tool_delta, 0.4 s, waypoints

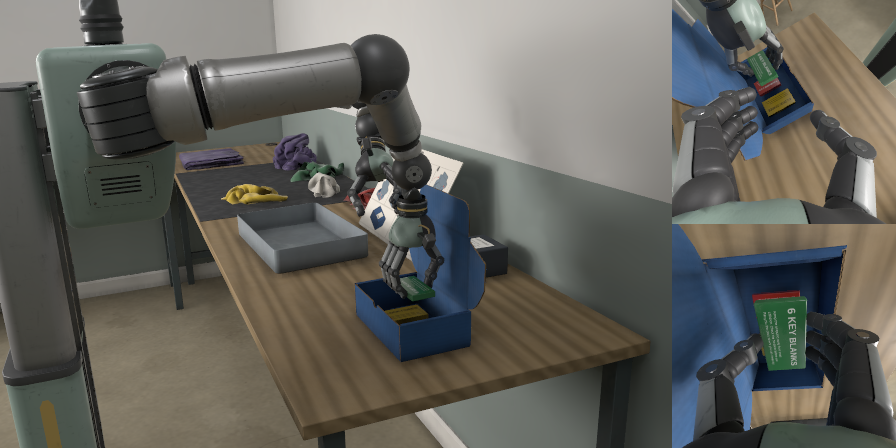R 134 486 1178, 0 100 -1, -94 0 -33, 47, tips 0 -33 145, 23 32 146, 0 32 146, -23 32 146. L 77 369 1360, 0 68 -74, -96 22 19, 62, tips 0 41 145, 23 -39 147, 0 -39 147, -23 -39 147. Base. Camera 1425, -1 29 96, 100 5 0

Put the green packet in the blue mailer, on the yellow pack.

R467493554500500500486t500514497i500493499m500493499r500493499 L503430477530532456501t500501500i500500500m500500500r500500500 B500500500
